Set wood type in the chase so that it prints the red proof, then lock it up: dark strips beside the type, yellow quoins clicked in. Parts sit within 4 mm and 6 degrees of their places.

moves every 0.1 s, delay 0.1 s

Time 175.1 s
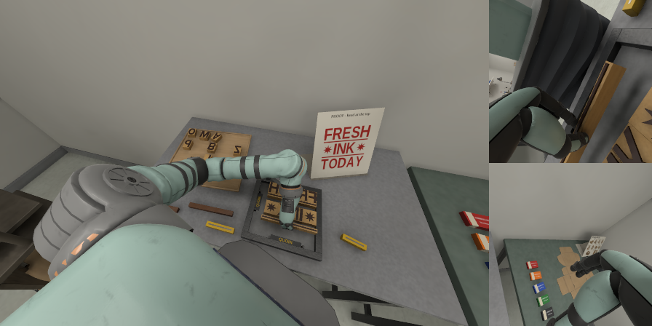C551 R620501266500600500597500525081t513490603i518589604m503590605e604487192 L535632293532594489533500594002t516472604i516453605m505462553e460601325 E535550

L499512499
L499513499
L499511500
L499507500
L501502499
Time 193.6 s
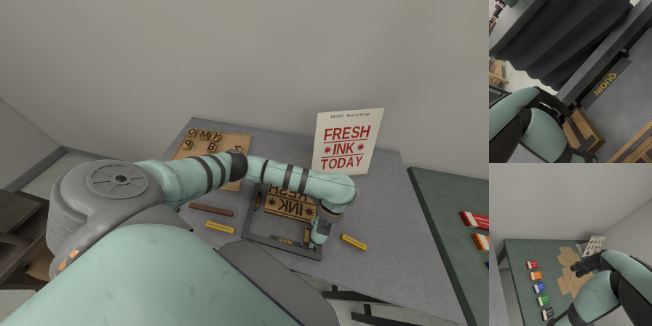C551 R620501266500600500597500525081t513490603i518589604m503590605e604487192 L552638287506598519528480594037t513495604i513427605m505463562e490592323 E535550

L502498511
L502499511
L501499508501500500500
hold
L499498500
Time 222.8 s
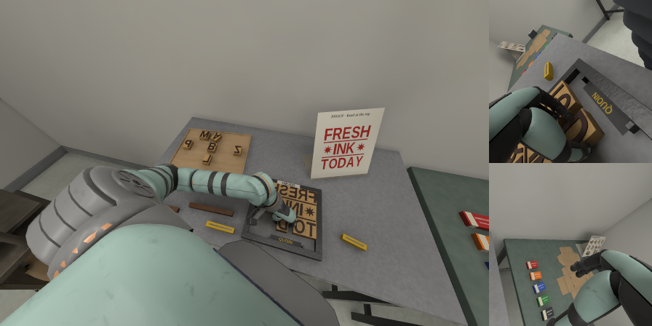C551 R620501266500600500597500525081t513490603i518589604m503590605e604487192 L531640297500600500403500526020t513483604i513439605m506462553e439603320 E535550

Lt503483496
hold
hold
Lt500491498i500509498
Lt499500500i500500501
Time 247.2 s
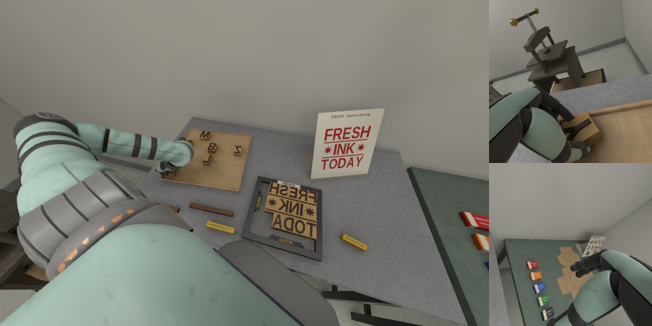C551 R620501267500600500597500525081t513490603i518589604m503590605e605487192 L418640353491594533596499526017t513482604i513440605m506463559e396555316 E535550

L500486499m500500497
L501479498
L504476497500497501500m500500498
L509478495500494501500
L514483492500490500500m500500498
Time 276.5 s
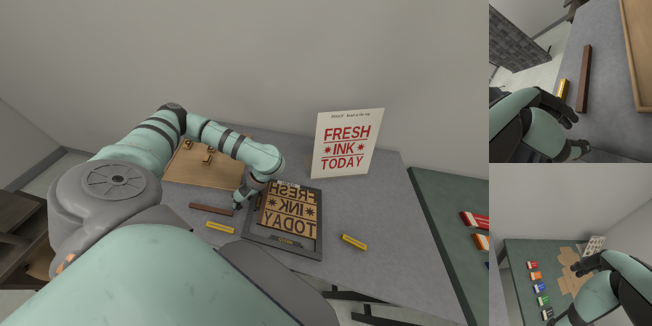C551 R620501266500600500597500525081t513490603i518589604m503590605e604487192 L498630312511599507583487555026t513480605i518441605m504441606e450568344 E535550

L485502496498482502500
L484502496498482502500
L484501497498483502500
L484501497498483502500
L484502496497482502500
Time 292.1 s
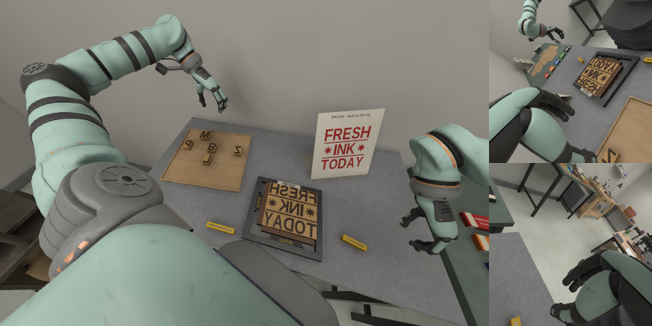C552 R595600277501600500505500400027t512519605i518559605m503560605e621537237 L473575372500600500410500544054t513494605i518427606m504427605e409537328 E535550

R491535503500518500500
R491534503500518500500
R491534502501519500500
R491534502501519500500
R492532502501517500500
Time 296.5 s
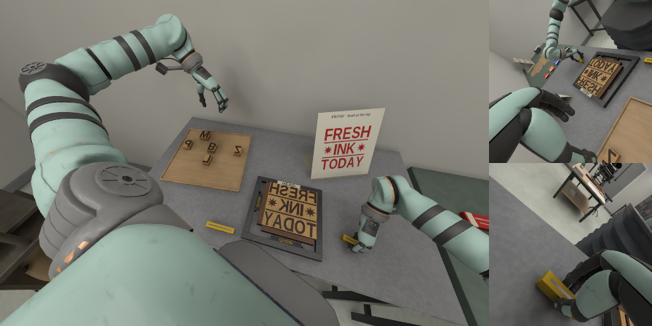C552 R587641281500600501448500414013t513527604i517552605m503553605e615577236 L474575371500600500410500544054t513494605i518427606m504427605e409537328 E535550

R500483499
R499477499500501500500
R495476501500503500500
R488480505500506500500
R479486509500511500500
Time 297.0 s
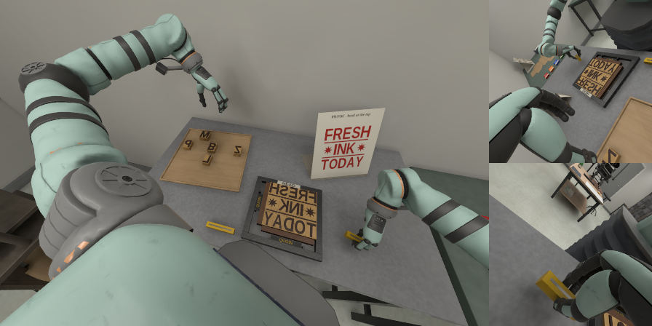C552 R586633282500600501447501415013t513526604i517552605m503553605e617573236 L474575371500600500410500544054t513494605i518427606m504427605e409537328 E535550

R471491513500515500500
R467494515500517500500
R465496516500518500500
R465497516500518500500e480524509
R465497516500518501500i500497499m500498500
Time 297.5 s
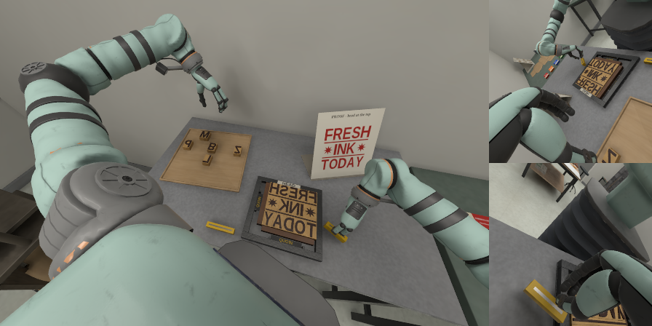C552 R570627290501600500426501433000t514535602i517545603m503550604e610580240 L474575371500600500410500544054t513494605i518427606m504427605e409537328 E535550

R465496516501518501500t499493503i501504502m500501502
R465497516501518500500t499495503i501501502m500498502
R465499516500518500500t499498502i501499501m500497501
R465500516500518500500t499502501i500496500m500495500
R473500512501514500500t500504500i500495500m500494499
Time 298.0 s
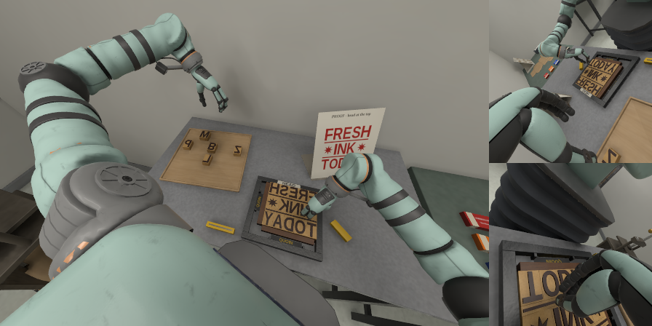C552 R550626300501600500407500462003t513532604i518547605m503547605e598591245 L474574371500600500410500544054t513494605i518427606m504427605e409537328 E535550

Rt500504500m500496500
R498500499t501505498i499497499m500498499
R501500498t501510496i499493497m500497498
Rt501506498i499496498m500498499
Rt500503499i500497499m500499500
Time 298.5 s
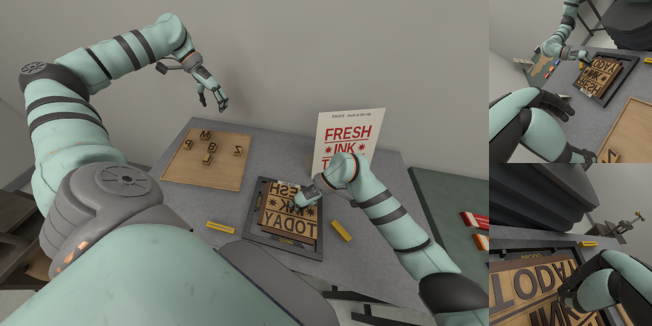C552 R543627303501600500403501474000t513535604i518543605m503542605e594594246 L474574371500600500410500544054t513494605i518427606m504427605e409537328 E535550

hold
Rt501500500i500502501m500498499
Rt500487503i500516503m501493490
Rt500475503i498530502m502490474
Rt498461500i497536499m502494467
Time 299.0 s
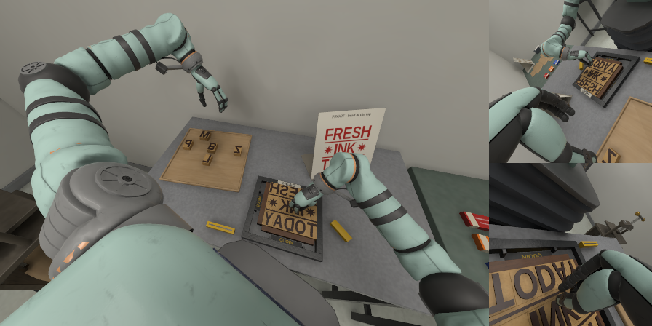C552 R543627303501600500403501474003t513529606i518553608m504537598e594594246 L474574371500600500410500544054t513494605i518427606m504427605e409537328 E535550

Rt501470498i496530496m501502471
Rt501477496i497518496
hold
Rm500502498
Rm500501499
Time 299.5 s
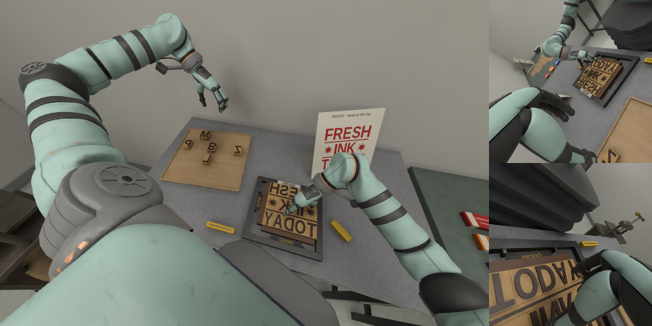C552 R543627303501600500403501474059t513491604i514589604m505536564e594594246 L474574371500600500410500544054t513494605i518427606m504427605e409537328 E535550

Ri499500500
R501499498500501500500i499496501
R503499498499503500500t500505501i500492502m500500499
R506498498497505499500t500501500i500497501
R511499498494509499500t500502501
R515499498493512499500
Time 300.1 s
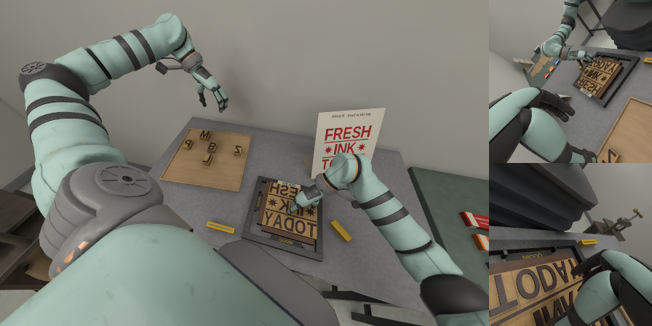C552 R545627303501600498402501478055t513492604i513584605m505537562e594594246 L474574371500600500410500544054t513494605i518427606m504427605e409537328 E535550

R518499497492514499500i500501500
R519500497491515499500
R518500497491515500500m500500501
R518499497491515501500
R519499497491515501500
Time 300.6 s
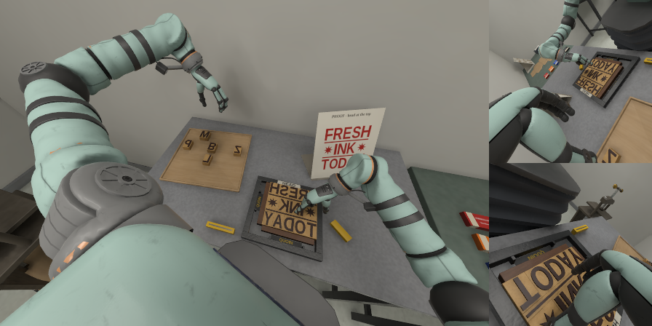C552 R554627301500598482400500504056t513493604i513586605m505537562e597595242 L474574371500600500410500544054t513494605i518427606m504427605e409537328 E535550

R519500496491515501500
R519500496492515502500
R519500497492515502500
R519501497492515503500
R520502497492515503500
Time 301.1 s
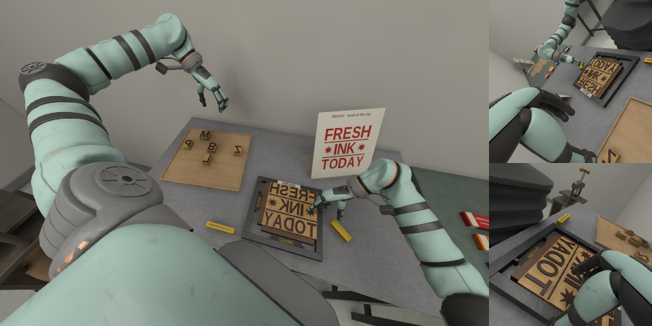C552 R564628300489594467406500533056t513493604i513586605m505537563e600596238 L474574371500600500410500544054t513494605i518427606m504427605e409537328 E535550

R520503496492515504500
R519503496492515504500e499506492
R519504496493515505500
R519504496493515505500
R520504496493515505500
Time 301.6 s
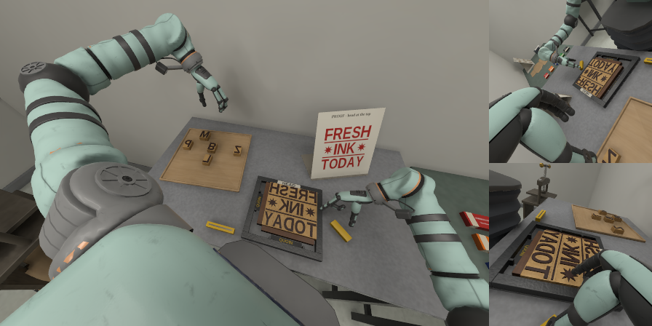C552 R573629299472587459418500557056t513493604i513586605m505537563e600599232 L474574371500600500410500544054t513494605i518427606m504427605e409537328 E535550

R520504496494515506500
R520504495494515506500
R519504495495514506500
R518504496496514506500
R515503496496512506500
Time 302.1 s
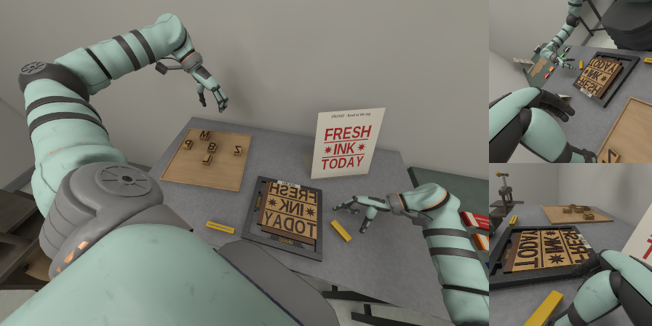C552 R584632297449576461439500579056t513493604i513586605m505537563e601601227 L474574371500600500410500544054t513494605i518427606m504427605e409537328 E535550

R510501496497508504500
R506500497499505502500
hold
hold
R496504498500499500500
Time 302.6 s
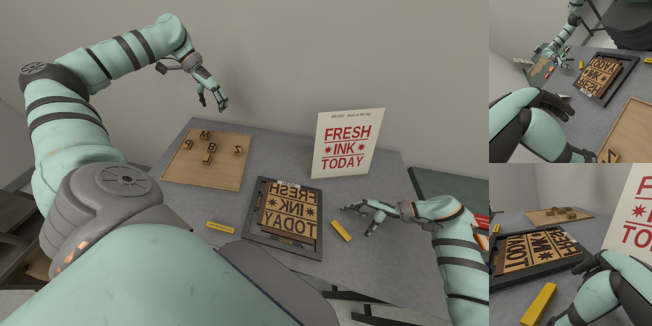C552 R589633296438571465451500587056t513493604i513586605m505537563e601602225 L474574371500600500410500544054t513494605i518427606m504427605e409537328 E535550

R492509495
R490511493
R489512492
R489511492
R490510493
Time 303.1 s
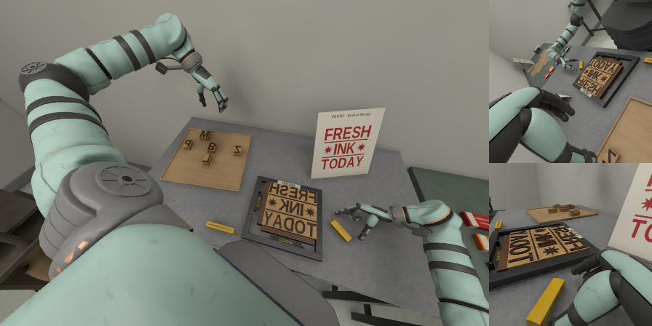C552 R585639294439571465450500587056t513493604i513586605m505537563e598605222 L474574371500600500410500544054t513494605i518427606m504427605e409537328 E535550

R493507495
R496504496
R498501498
hold
hold
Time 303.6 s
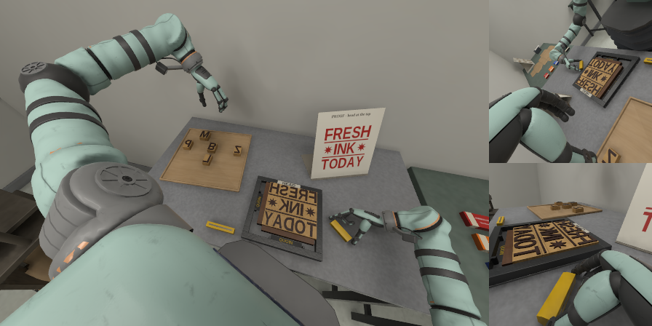C552 R581642292439571465450500587056t513493604i513586605m505537563e596608220 L474574371500600500410500544054t513494605i518427606m504427605e409537328 E535550

hold
Rt500506500i500495500
hold
Rt500505500i500495500
Rt500504500i500495500
Rt500505500i500494500
Rt500503501i500497501
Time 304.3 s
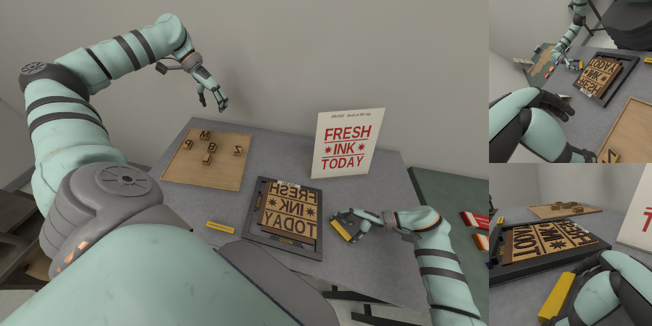C552 R581642292439571465450500587046t513499604i513579605m505537563e596608220 L474574371500600500410500544054t513494605i518427606m504427605e409537328 E535550

Rt500510501i500491501m500500498
Rt501516501i501484501m500500497
R501497499t501518500i501482500
R504495500m500500497
R508490503
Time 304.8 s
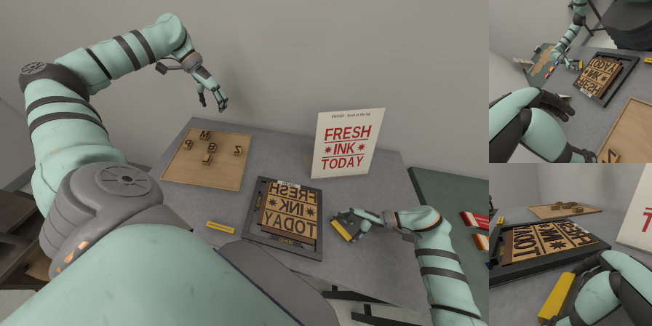C552 R582642292439571465450500587044t513500605i513578606m505537560e596608220 L474574371500600500410500544054t513494605i518427606m504427605e409537328 E535550

R512484506m500500497
R516480508
R518478509
R515479509501499499500m500500497
R509482508502496498500
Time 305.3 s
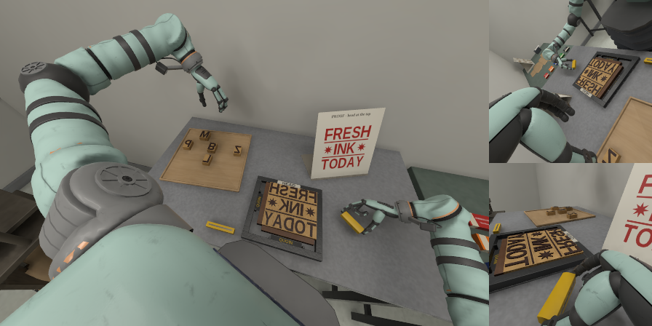C552 R589634296439571465450500587044t513500605i513578606m505537557e601602225 L474574371500600500410500544054t513494605i518427606m504427605e409537328 E535550

R501486506503493496500
R491491505504489494500m500501498e500493513
R484495504506486493500e497496513
R481496504507485492500
R480496503507485493500
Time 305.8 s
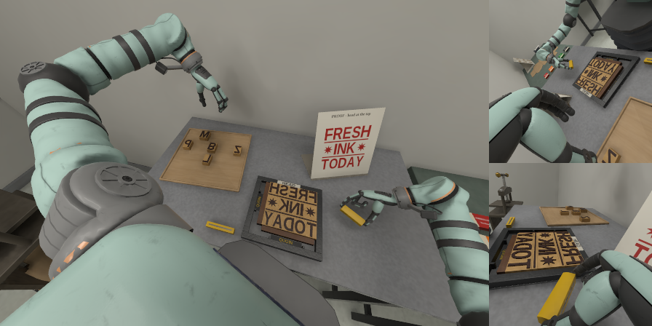C552 R587628300454579460435500576045t513500605i513577606m505538553e603597231 L474574371500600500410500544054t513494605i518427606m504427605e409537328 E535550

R480496503508484493500
R480497503508484493500
R481497503508484494500
R481497503509484495500
R480497502510485495500
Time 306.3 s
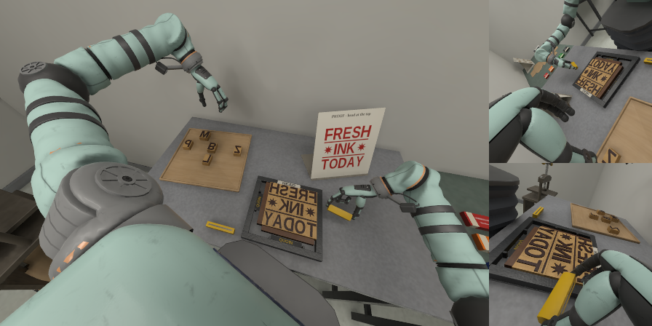C552 R577628303475589462416500555045t513500605i513577606m505538553e602594237 L474574371500600500410500544054t513494605i518427606m504427605e409537328 E535550

R480497502510485496500
R481497502509485497500
R481497502510485497500
R481497502511484497500
R481497502510484498500
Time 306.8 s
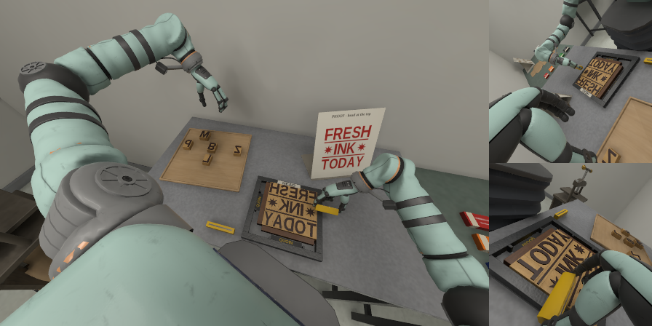C552 R566628305494597476403500525045t513500605i513577606m505538553e600593240 L474574371500600500410500544054t513494605i518427606m504427605e409537328 E535550

R481497501510485499500
R482497501510485500500e492502506
R482498502511484500500
R482498502511484500500
R482498502510485501500
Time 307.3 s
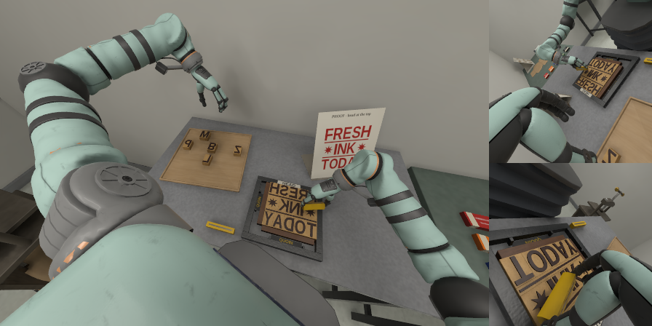C552 R557627307500600493400500498045t513500605i513577606m505538553e597593244 L474574371500600500410500544054t513494605i518427606m504427605e409537328 E535550

R482500502510485502500
R482501501511485503500
R482501501511485503500
R483500501510484503500
R483501502509484504500
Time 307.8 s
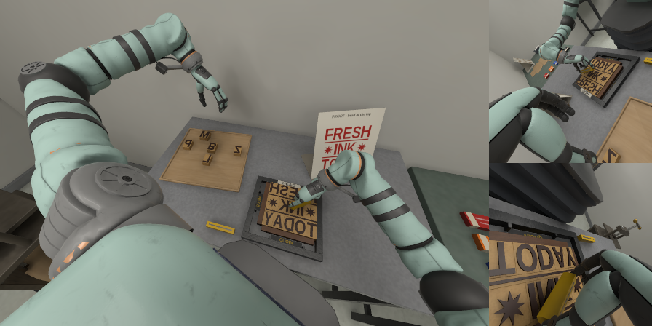C552 R545628310495599515406500466045t513500605i513577606m505538553e594594247 L474574371500600500410500544054t513494605i518427606m504427605e409537328 E535550

R483501502509485505500
R483501502510485505500
R484501502509485506500
R484502503509484507500
R483502503508484507500
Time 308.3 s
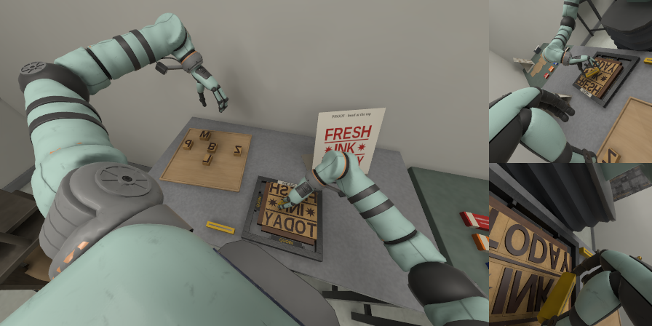C552 R536629313478594527421499439045t513500605i513577606m505538553e590593250 L474574371500600500410500544054t513494605i518427606m504427605e409537328 E535550

R483501502508485507500
R483501502508485508500
R484501503507485508500
R484501503506485508500
R484502503506484508500
